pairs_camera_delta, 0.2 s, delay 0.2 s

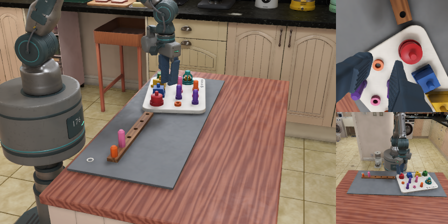R -7 -117 1457, 0 89 45, -61 -36 71, 29. Base. Camera 669, 0 -90 -44

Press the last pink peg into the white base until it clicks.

position x=-49 y=+46 z=-82 rotation rx=-0.4 ry=+3.2 rz=+1.8 grip=+3 | base forward=+0 left=+0 turn_left=+0.0
